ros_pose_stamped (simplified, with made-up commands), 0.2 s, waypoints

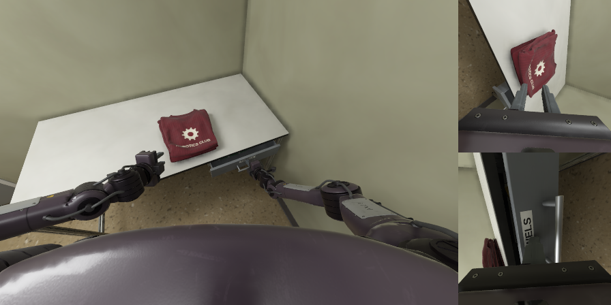R 576 -112 751, 79 35 -50, -46 -20 -86, 0. L 424 268 1048, 76 1 -64, 64 0 76, 28. Base. Head 0 57. Camera 124 1 1566, 54 0 -84, 0 -100 0
right_pose: {position: {x: 0.5758, y: -0.1118, z: 0.7511}, orientation: {x: -0.726, y: 0.474, z: -0.274, w: 0.416}}
right_gripper: {position: 0.0000}
left_pose: {position: {x: 0.4238, y: 0.2682, z: 1.0484}, orientation: {x: 0.639, y: 0.643, z: 0.300, w: 0.296}}
left_gripper: {position: 0.0276}
base: {forward: 0.0000, left: 0.0000, turn_left: 0.000}
head: {pan: 0.001, tilt: 1.001}

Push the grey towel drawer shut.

right_pose: {position: {x: 0.5847, y: -0.1073, z: 0.7511}, orientation: {x: -0.726, y: 0.473, z: -0.274, w: 0.417}}
left_pose: {position: {x: 0.4238, y: 0.2681, z: 1.0485}, orientation: {x: 0.639, y: 0.643, z: 0.300, w: 0.296}}
base: {forward: 0.0000, left: 0.0002, turn_left: 0.000}
